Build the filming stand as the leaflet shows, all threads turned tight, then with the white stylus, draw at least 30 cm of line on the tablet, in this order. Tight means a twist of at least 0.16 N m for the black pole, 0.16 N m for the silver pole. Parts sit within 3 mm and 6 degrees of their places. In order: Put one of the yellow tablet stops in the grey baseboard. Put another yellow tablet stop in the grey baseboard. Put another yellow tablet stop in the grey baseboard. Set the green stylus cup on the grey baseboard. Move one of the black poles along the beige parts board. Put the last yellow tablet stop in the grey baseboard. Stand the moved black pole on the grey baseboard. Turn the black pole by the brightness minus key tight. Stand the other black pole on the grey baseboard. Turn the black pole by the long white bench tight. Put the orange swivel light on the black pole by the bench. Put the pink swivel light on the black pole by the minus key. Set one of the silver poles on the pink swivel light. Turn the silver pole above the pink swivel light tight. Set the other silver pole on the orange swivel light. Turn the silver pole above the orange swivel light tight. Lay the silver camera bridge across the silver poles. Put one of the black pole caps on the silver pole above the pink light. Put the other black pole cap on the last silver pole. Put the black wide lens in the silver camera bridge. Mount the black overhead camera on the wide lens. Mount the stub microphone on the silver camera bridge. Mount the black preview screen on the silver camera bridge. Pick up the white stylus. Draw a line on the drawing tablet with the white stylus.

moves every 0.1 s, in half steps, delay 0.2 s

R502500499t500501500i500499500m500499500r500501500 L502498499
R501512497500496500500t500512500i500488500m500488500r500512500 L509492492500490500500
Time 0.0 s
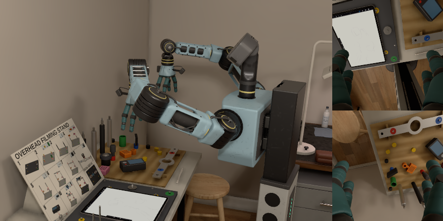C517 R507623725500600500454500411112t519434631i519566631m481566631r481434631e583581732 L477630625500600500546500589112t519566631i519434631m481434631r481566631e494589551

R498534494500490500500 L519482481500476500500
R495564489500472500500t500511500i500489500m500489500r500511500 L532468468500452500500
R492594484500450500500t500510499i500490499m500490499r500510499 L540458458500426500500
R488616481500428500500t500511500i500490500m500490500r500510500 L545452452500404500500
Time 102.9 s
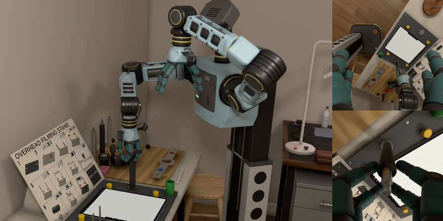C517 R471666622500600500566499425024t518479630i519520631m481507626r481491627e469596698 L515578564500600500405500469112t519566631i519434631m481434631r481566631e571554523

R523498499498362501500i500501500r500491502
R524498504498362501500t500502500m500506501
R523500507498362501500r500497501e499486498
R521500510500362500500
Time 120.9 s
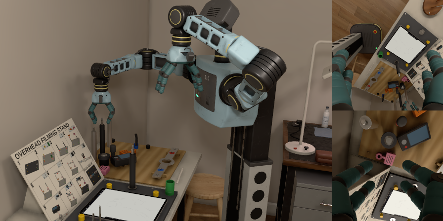C517 R435646680501600499600499508043t518470631i519530631m481529631r481471631e484587739 L515578564500600500405500469112t519566631i519434631m481434631r481566631e571554522

R484548627
R493542604
R497530578
R499516543
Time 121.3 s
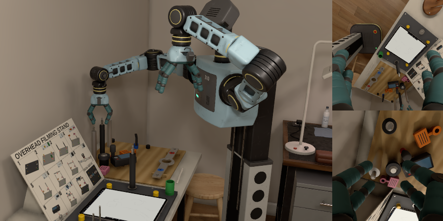C517 R430656704501600499600500508043t518470631i519530631m481529631r481471631e492589747 L515578564500600500405500469112t519566631i519434631m481434631r481566631e571554522

R502506518
hold
hold
hold
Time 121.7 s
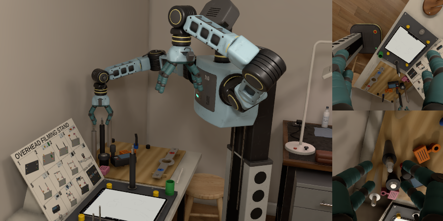C517 R429660714500600499600500508043t518470631i519530631m481529631r481471631e496590750 L515578564500600500405500469112t519566631i519434631m481434631r481566631e571554522

hold
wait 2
R502498496
hold
hold
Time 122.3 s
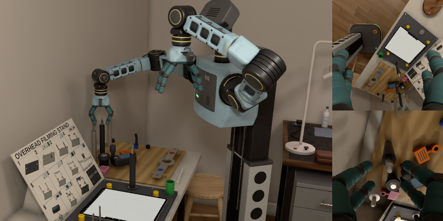C517 R430660714500600499600500508043t518470631i519530631m481529631r481471631e496590750 L515578564500600500405500469112t519566631i519434631m481434631r481566631e571554522

hold
hold
R506520501
R507542503503498501500
R507550503
